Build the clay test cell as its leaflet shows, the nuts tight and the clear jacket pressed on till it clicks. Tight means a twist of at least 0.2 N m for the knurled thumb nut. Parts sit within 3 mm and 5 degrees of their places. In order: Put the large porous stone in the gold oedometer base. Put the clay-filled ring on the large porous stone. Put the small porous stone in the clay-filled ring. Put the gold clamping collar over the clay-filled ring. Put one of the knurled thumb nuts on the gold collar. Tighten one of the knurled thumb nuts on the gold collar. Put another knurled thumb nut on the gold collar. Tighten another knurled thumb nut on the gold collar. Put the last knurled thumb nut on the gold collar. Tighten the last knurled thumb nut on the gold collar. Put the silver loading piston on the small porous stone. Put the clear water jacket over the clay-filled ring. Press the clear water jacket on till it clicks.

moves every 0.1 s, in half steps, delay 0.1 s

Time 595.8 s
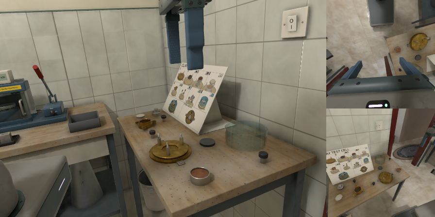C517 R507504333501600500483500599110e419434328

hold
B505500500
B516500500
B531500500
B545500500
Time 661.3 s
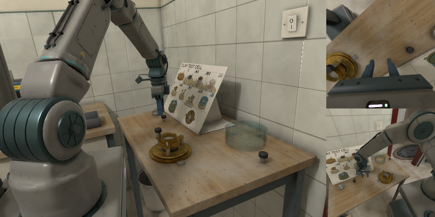C517 R490568468500600500504500600037e461460399

R504514585502384501500
R505516583502388501500
R503518579500392500500
R503522567500410500500
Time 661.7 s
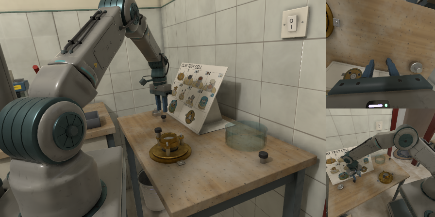C517 R491571485500600500429500571037e469473408

R501528544502438501500
R503524522503468500500
R501514508501488498500
hold
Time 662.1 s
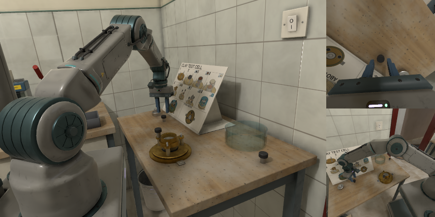C517 R491576494500600500407500538037e473485414

R500500500500500500500
R501498498
hold
hold
R500514500
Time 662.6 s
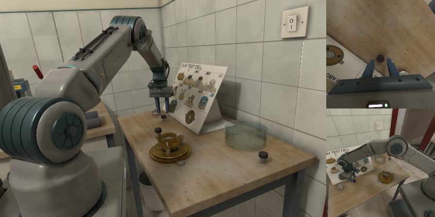C517 R491576494500600500407500537037e473485414

R501530498
R501536498
R501530498
R498518499
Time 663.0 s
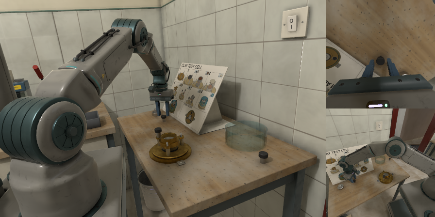C517 R491581494500600500407500537037e473488415

R500508500
hold
hold
R498500499500500500481
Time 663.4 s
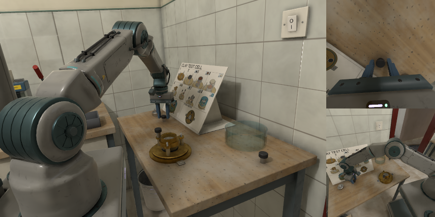C517 R491584494500600500407500537037e473489416

hold
hold
hold
R501496498500498500492
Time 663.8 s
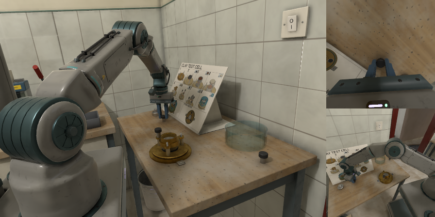C517 R491584494500600500407500537024e473489416

R503478492500492500500
R504460483502480501500
R508456458502454501500
R514464434499424502500
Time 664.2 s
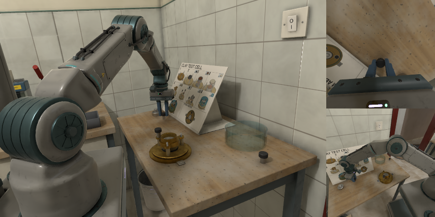C517 R491579491500600501404500527024e474485413

R520470417499404502500
R521472407499394502500
R520472404500390500500
R520474404500390500500
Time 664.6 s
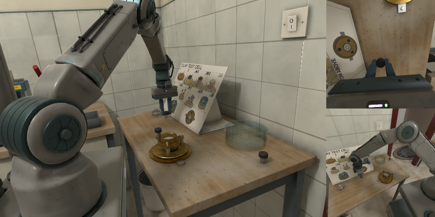C517 R496572474500600500409500458024e481471401

R520476404499390502500
R520476404499388502500
R521474407499388502500e526460419
R521474407499388502500
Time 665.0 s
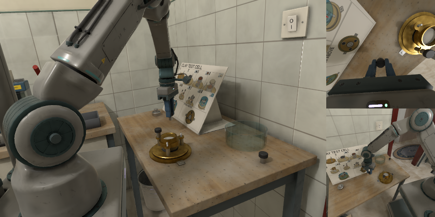C517 R500567454500600501467501406024e489460383

R520476404499388502500
R520476404499390502500
R521478407500392503500
R520482414500398503500
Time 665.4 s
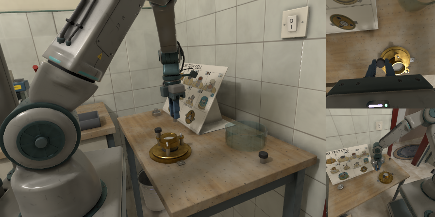C517 R505562434500600500545500411024e494453365

R518494430500416500500
R510508449500440500500
R504528473500466500500
R502538488
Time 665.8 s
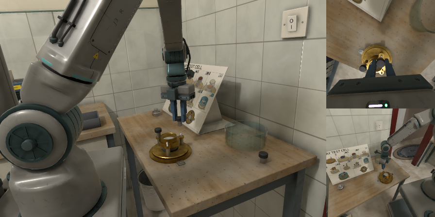C517 R508562420500600500585500447024e497451351

R501528498
hold
hold
hold
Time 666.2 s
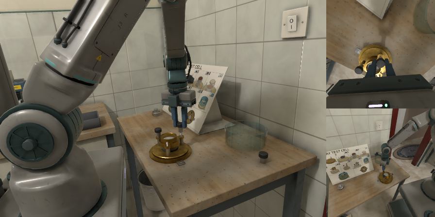C517 R508567420500600500586500449024e500453352

R500504500
R500510500
R500514500
R500516500
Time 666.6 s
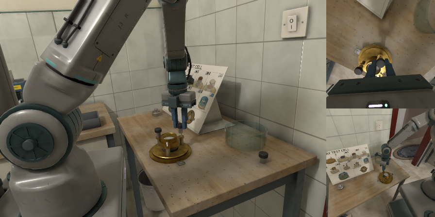C517 R508568420500600500586500449024e500453352

R500514497
R500512497500508500500
R500508500500548500500
R500506500497592500500
